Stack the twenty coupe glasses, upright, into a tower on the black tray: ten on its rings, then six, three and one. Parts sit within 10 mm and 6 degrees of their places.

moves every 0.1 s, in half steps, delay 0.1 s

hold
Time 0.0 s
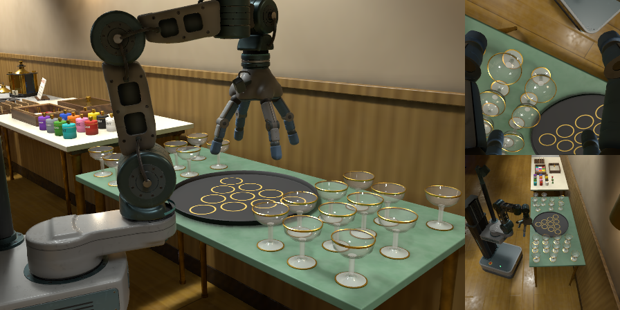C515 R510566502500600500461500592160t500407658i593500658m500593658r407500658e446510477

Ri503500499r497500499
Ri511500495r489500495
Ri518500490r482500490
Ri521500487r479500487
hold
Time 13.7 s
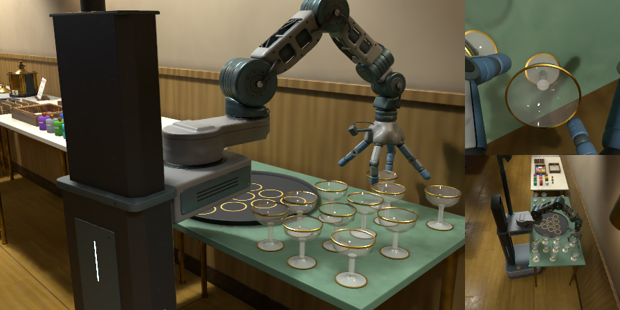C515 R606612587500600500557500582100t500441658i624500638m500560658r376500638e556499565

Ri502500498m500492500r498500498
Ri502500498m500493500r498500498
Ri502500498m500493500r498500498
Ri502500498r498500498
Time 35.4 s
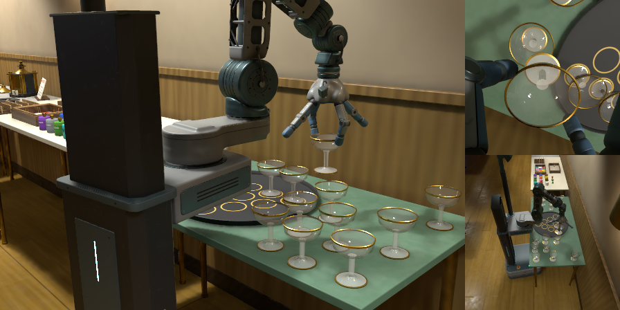C515 R557580576501600500452500588084t500448657i630500632m500551658r370500632e505472545

R412498538500482500500
R423498532500484500500e437502515
R428500532501484503500e421500547
R422502536501484503500e415500557
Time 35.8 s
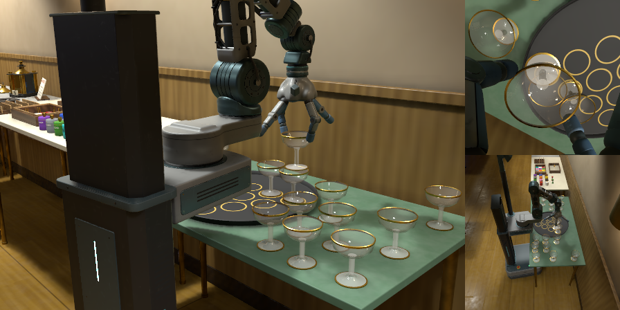C515 R539580584501600500441500581084t500448657i630500632m500551658r370500632e491473549

R422506536500486500500e422500545
R432508527498492499500e443500532
R448512521497496501500e462498523
R467510516500498500500e478498515
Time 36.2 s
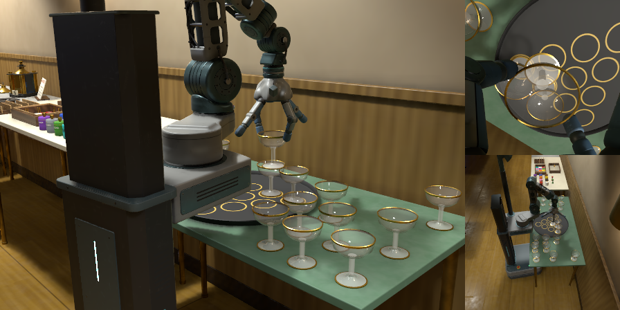C515 R524581591500600500435500576084t500448657i630500632m500552658r370500632e478472556

R483506510e490500509
hold
hold
R500498500
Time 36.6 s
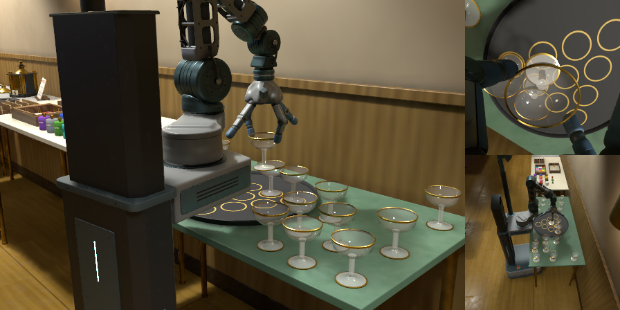C515 R520583593500600500434500575084t500448657i630500632m500552658r370500632e477472557

hold
R500504500
R500518500
R500532500e517500527
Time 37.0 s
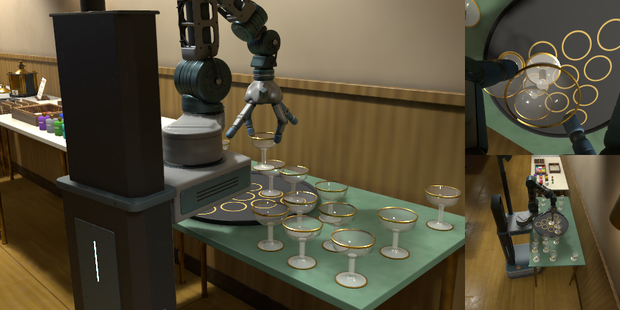C515 R520583593500600500434500575084t500448657i630500632m500552658r370500632e478472558

R500542500e522502535
R499552502e534506543
R502576501e553514555
R500590500e565526562
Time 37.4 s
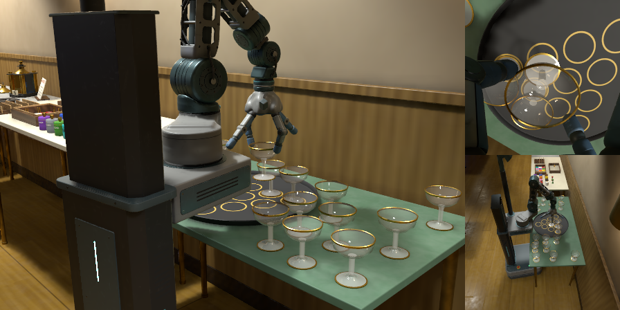C515 R520594593500600500434500575084t500448657i630500632m500552658r370500632e486473568

R498578499e553530549
R498552499e534526532
R500530500e518518519
R500518500e511512511
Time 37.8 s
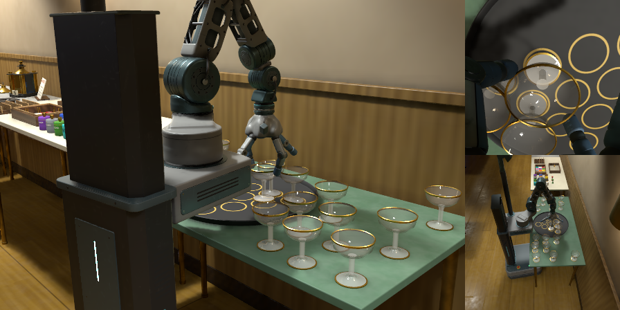C515 R520609593500600500434500575084t500448657i630500632m500552658r370500632e495479576

R502512501e504510506
R500506500e500508504
Re497504501
hold
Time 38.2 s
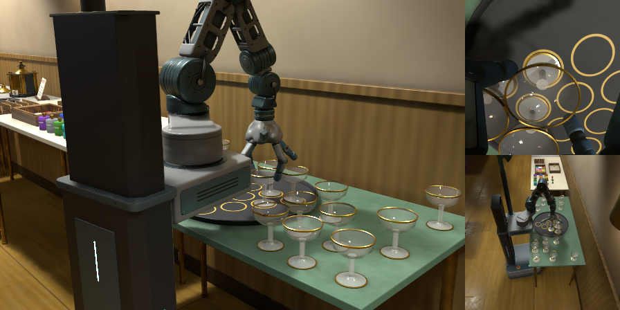C515 R520611593500600500434500575084t500448657i630500632m500551658r370500632e495480576

hold
hold
Rt500488500m500508500
Rt500487500
Rt500487500m500508500
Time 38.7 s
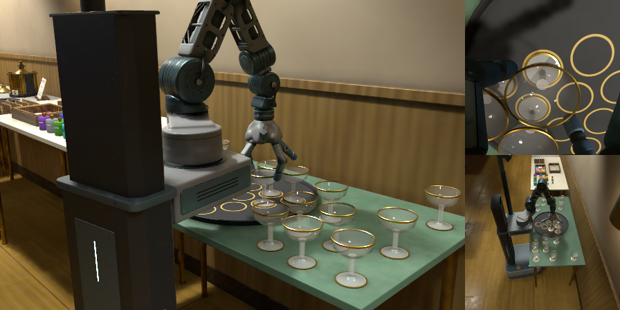C515 R520611593500600500434500575092t500443658i630500632m500554658r370500632e495480576

R501502498m500507500
Rt500501500m500504500
hold
Rt500503500
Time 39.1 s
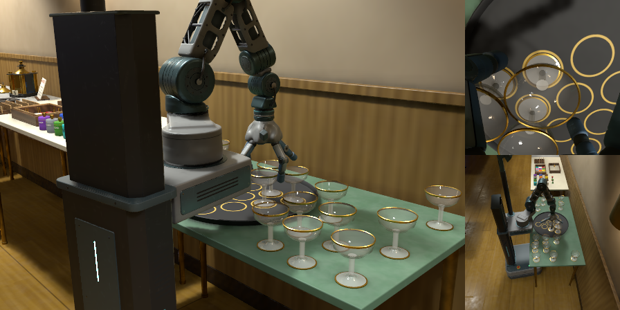C515 R520611593500600500434500575106t500437658i630500632m500562658r370500632e495480576

Rt500502500
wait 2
R500486500
R503472499e470488483
R513454495e457488473
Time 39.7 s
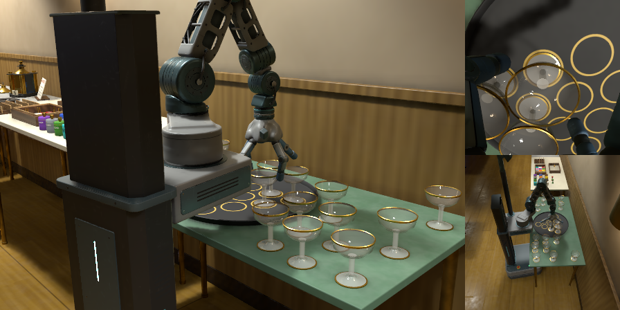C515 R521608593500600500434500575105t500438658i630500632m500562658r370500632e492479575

R529444488e463486469
R558452477500504500500e498490475
R586470467499508502500e535500484
R601484463499514502500e557506489
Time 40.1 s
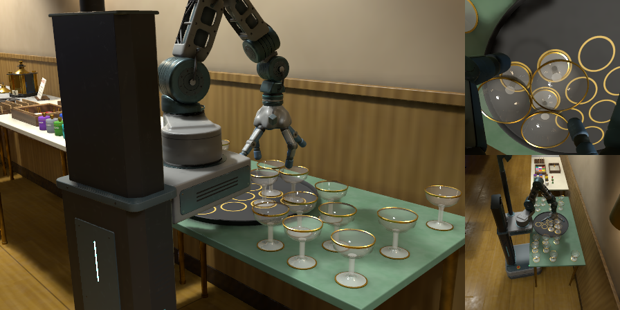C515 R532599589500600500437500577105t500438658i630500632m500562658r370500632e491477570

R603488462500518500500e563508490
R604490460500518500500e570508489
R605492458500518500500
R604494460500520500500
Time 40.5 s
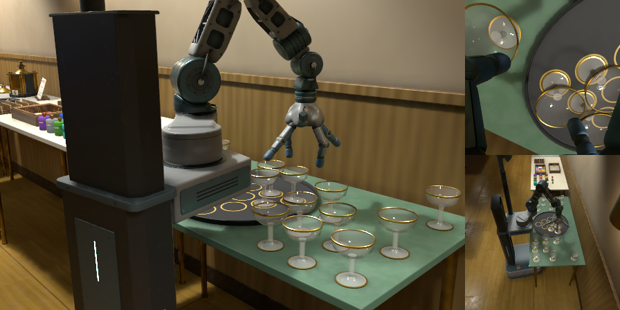C515 R554597580499600500447499585105t500438658i630500632m500562658r370500632e506479567

R602494459501520498500
R604496460499520497500
R604498460498520499500
R604500460500520500500
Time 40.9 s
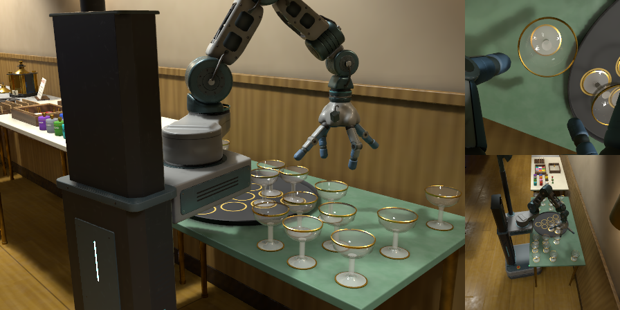C515 R576596572499600500460500592105t500438658i630500632m500562658r370500632e522484564

R604502460501518498500
R604504460501518498500
R604504460501520498500
R604506460501520498500
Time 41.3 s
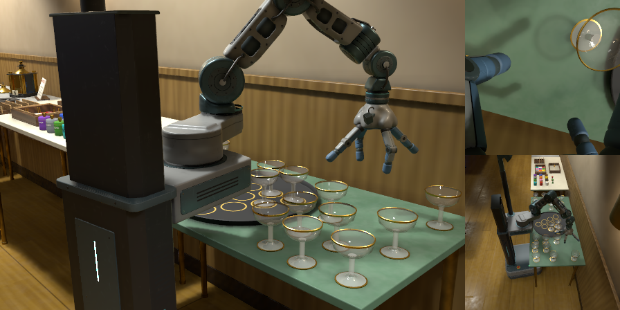C515 R598596563499600500473500596105t500438658i630500632m500562658r370500632e538491559

R604508460501520498500
R604510460501518498500
R602512459501516498500e573562470
R596514463501514498500e569564471
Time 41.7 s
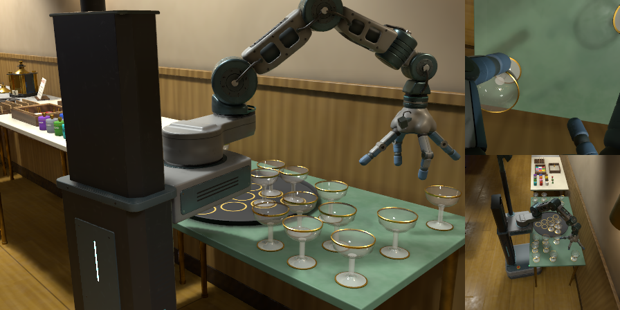C515 R620598554499600500487500599105t500438658i630500632m500562658r370500632e555502552

R585512469501510498500
R563510475
R539506484
R518502494
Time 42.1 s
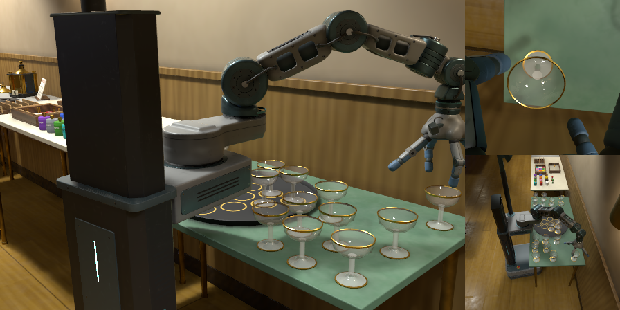C515 R633601549499600500491500600105t500438658i630500632m500562658r370500632e566511547

hold
hold
hold
R500518500
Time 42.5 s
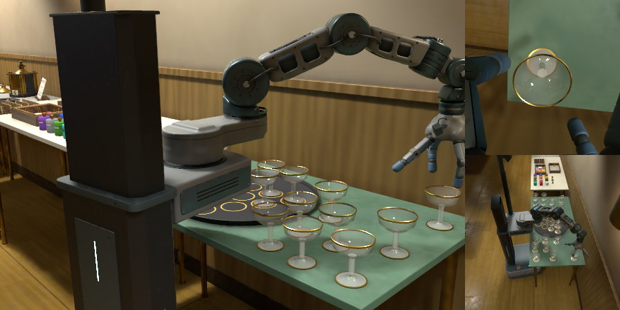C515 R634600549500600500491500600105t500438658i630500632m500562658r370500632e566512547

R500538500
R500546500
R500542500
R500532500
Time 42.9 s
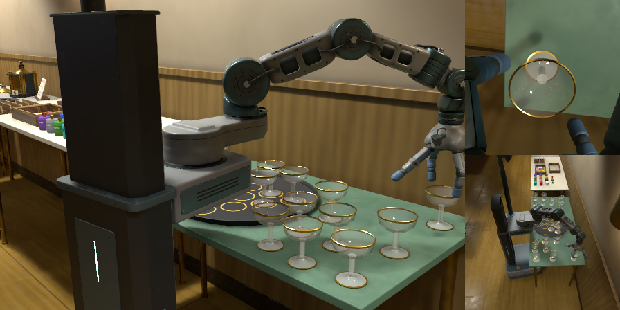C515 R634609549500600500491500600105t500438658i630500632m500562658r370500632e568516547

R500520500
R500508500
hold
hold
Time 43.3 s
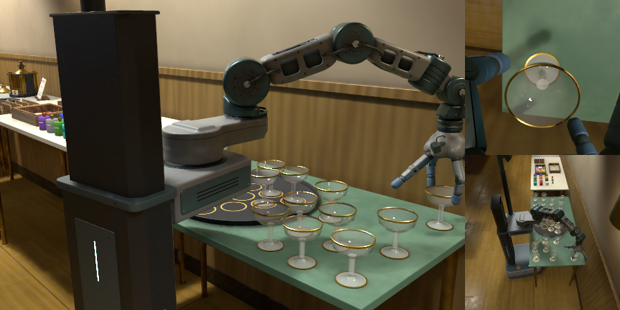C515 R634612549500600500491500600105t500438658i630500632m500562658r370500632e568517547

Rt500511500m500492500
hold
Rt500508500m500492500
Rm500492500
Rm500493500
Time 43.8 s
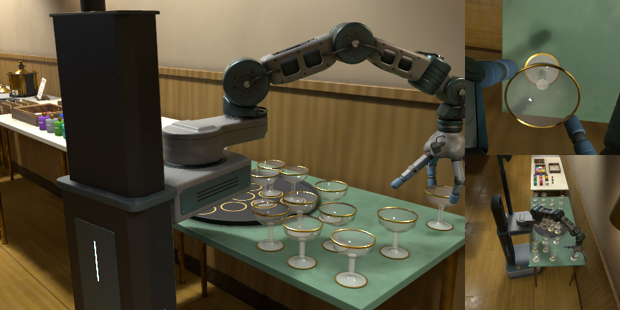C515 R634612549500600500491500600085t500448658i630500632m500553658r370500632e568517547

hold
Rm500493499
R500500500m500492499
Rt500501499m500492499
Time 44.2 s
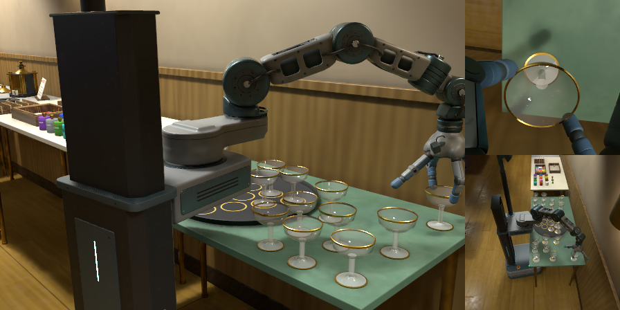C515 R634612549500600500491500600082t500447658i630500632m500549658r370500632e568517547

Rt500503499m500492499
Rt500504499
Rt500506500m500494499
R500498500
R500490500
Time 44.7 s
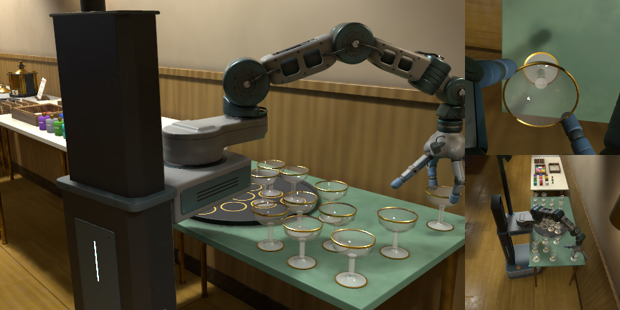C515 R634612549500600500491500600081t500448657i630500632m500548658r370500632e568517547

R497478501
R490456504
R481440509
R459436519500502500500
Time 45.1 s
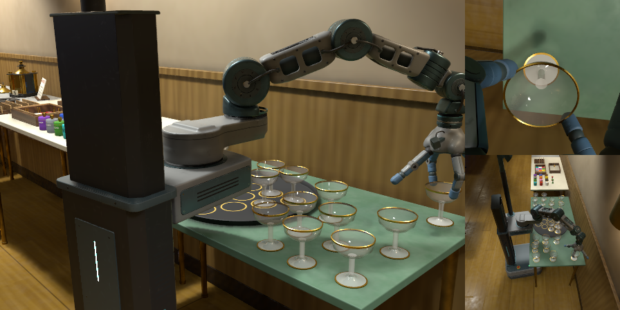C515 R633605549500600500491500600081t500448658i630500632m500548658r370500632e565511548

R436442532
R417450541499504502500
R409458544497506501500
R405462544499508502500e414448537
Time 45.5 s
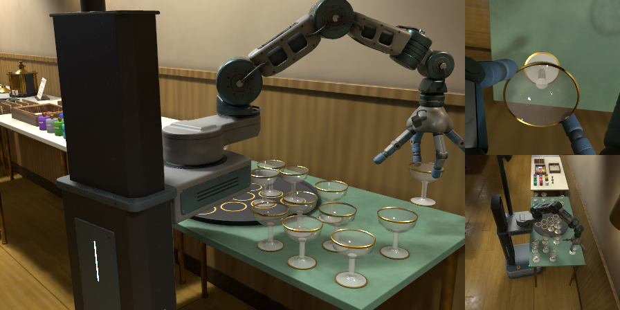C515 R619594556500600500493500600081t500448658i630500632m500548658r370500632e551497554

R405462544499508502500
R403464543499508502500
R405466544499508502500
R405466544499510502500
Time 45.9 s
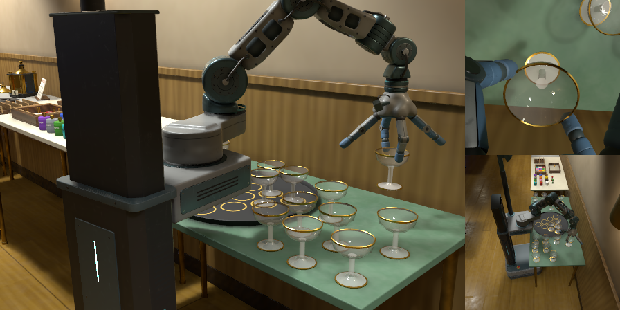C515 R599587565501600500499500600081t500448658i630500632m500548658r370500632e532487560

R404468546499510502500
R402476545499508502500
R402484547499508502500
R402490547499508502500
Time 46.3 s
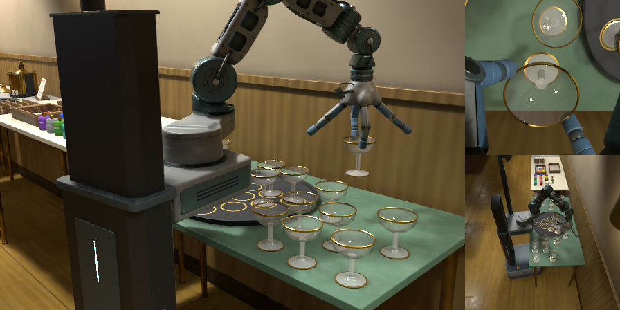C515 R579581575501600500506500600081t500448658i630500632m500548658r370500632e514480565

R402494547499510502500
R400496546501510503500
R400496546502508501500
R402498547500508500500
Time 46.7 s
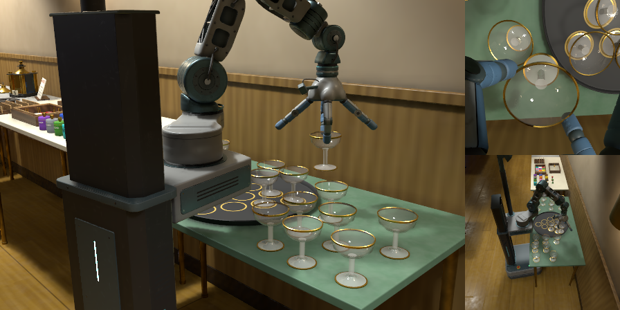C515 R557580585500600500513500599081t500448658i630500632m500548658r370500632e497476567

R402498547499508502500
R401500549499508502500
R402500547499508502500
R400498546499508502500
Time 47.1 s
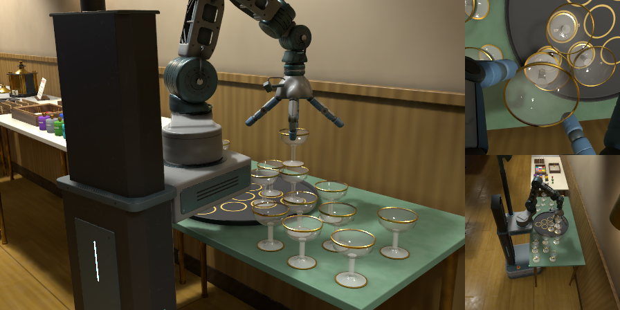C515 R536580595501600500519500598081t500448658i630500632m500548658r370500632e482474567

R402498547502508501500
R405502544502506501500
R411506540499506502500e452504499
R429508535
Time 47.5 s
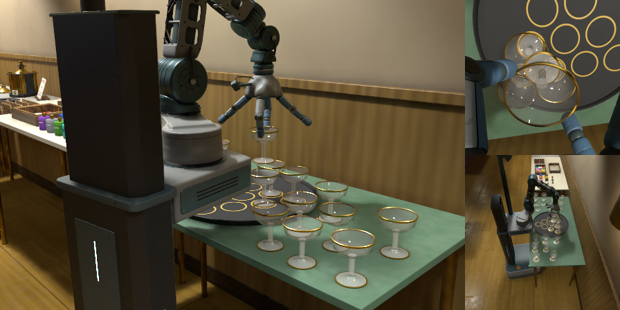C515 R516580605501600500525500597081t500448658i630500632m500548658r370500632e470474566

R443510528
R464510517502500501500
R478508510
hold
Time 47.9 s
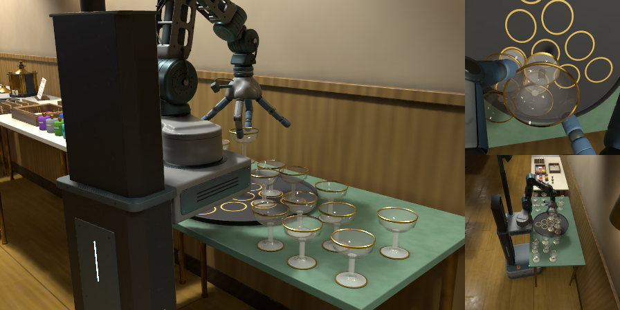C515 R505582610500600500526500596081t500448658i630500632m500548658r370500632e467474567

R497500501
hold
hold
R501514503
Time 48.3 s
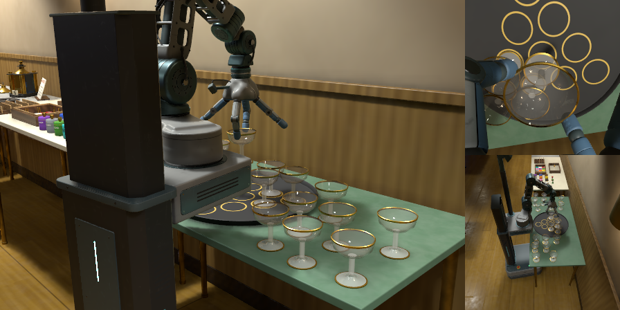C515 R504583610500600500526500597081t500448658i630500632m500548658r370500632e467474567

R503528503
R501540503
R500550500
R500572500
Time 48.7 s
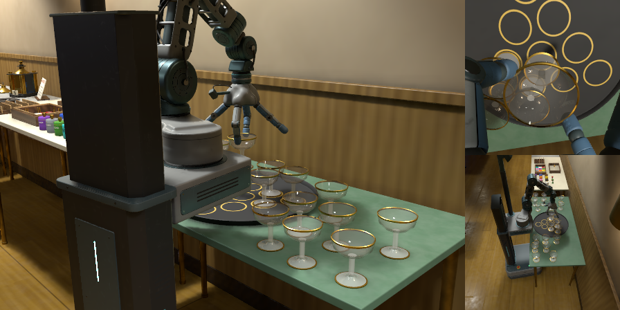C515 R505589611500600500526500597081t500448658i630500632m500548658r370500632e471476571

R500590500
R500580500
R501558498
R501534498
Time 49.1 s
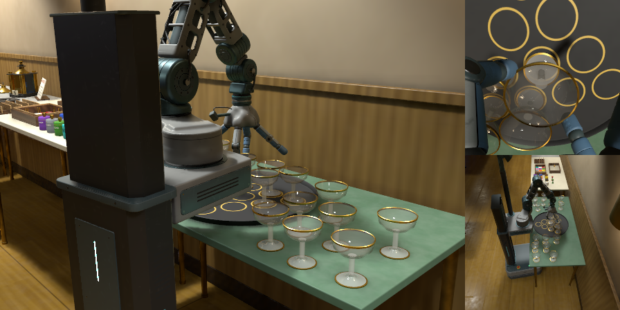C515 R505606611500600500526500597081t500448658i630500632m500548658r370500632e480481581

R500522500
R500512500
R500508500
hold
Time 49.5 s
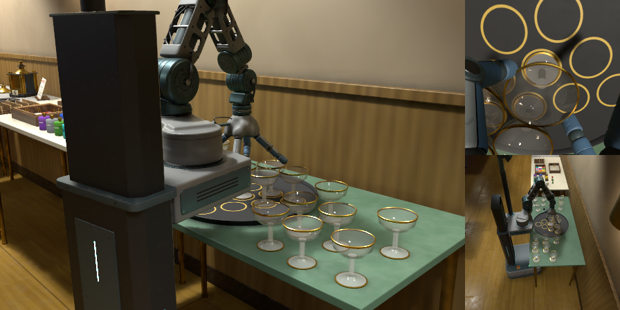C515 R505611611500600500526500597081t500448658i630500632m500548658r370500632e482483584

hold
Rt500488500m500508501
Rt500487500
Rt500486500m500508500
Rt500495500m500506500
